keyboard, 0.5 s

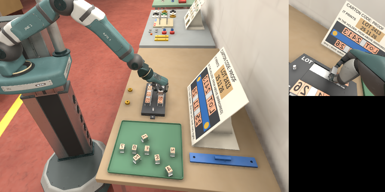R 59 607 773, 4 98 18, 98 0 -21, 11, tips 15 27 125, 15 63 125, 6 44 71. Base. Camera 671, -3 63 77, 100 5 0

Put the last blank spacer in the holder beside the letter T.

> f12 s1 x11
